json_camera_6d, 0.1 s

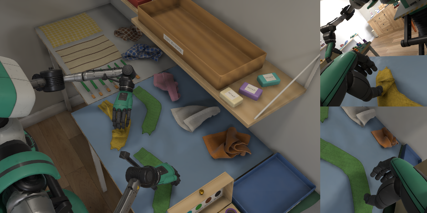R 5 274 1106, -1 67 75, 75 -49 45, 42, tips 15 18 124, 21 75 125, 4 76 125, -13 76 122, -27 78 109. L -177 70 1309, -8 90 43, 13 -41 90, 37, tips 15 -21 125, 21 -73 126, 4 -73 125, -12 -74 122, -28 -75 109. Base. Camera 1092, 1 -67 -75
{"right": {"position": [0.005, 0.274, 1.106], "rotation": [-0.663, -0.561, 0.496, 0.748, -0.491, 0.446], "gripper": 0.042, "thumb": [0.015, 0.018, 0.124], "index": [0.021, 0.075, 0.125], "middle": [0.004, 0.076, 0.125], "ring": [-0.013, 0.076, 0.122], "little": [-0.027, 0.078, 0.109]}, "left": {"position": [-0.177, 0.070, 1.309], "rotation": [-0.988, -0.126, 0.088, 0.133, -0.413, 0.901], "gripper": 0.037, "thumb": [0.015, -0.021, 0.125], "index": [0.021, -0.073, 0.126], "middle": [0.004, -0.073, 0.125], "ring": [-0.012, -0.074, 0.122], "little": [-0.028, -0.075, 0.109]}, "base": [0.000, 0.000, 0.000]}

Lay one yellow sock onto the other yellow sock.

{"right": {"position": [0.005, 0.275, 1.106], "rotation": [-0.663, -0.560, 0.496, 0.748, -0.491, 0.446], "gripper": 0.043, "thumb": [0.015, 0.018, 0.124], "index": [0.021, 0.076, 0.125], "middle": [0.004, 0.075, 0.125], "ring": [-0.013, 0.076, 0.122], "little": [-0.028, 0.078, 0.109]}, "left": {"position": [-0.177, 0.065, 1.304], "rotation": [-0.988, -0.121, 0.093, 0.143, -0.530, 0.836], "gripper": 0.045, "thumb": [0.015, -0.017, 0.125], "index": [0.021, -0.077, 0.126], "middle": [0.004, -0.077, 0.125], "ring": [-0.012, -0.078, 0.122], "little": [-0.028, -0.080, 0.109]}, "base": [0.000, 0.000, 0.000]}
